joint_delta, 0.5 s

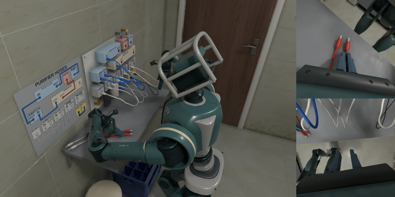R joints 144 92 -116 135 103 -103 37, 299 -343 1052, 17 1 -99, 14 -99 1, 28. L joints 72 10 -85 64 113 -87 -96, 424 -41 856, -53 -35 -77, -55 83 0, 5. Torso joints 370. Base. Camera -95 795 1763, 32 -77 -56, -92 -39 1

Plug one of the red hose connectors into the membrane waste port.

R500499500500500500500500 L491540502560495513519515
